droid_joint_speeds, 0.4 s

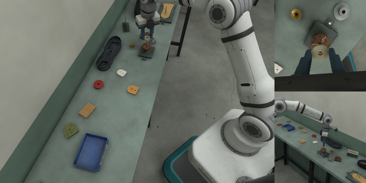R joints 0 39 72 0 69 18, 700 1 118, 0 0 -100, -30 -95 0, 35. Torso joints 444. Camera 105 509 736, 46 -33 -82, -60 -80 -1

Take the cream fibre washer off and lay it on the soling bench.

[-0.16, -0.25, 0.37, 0.00, -0.12, 0.16, 0.72, 0.000]
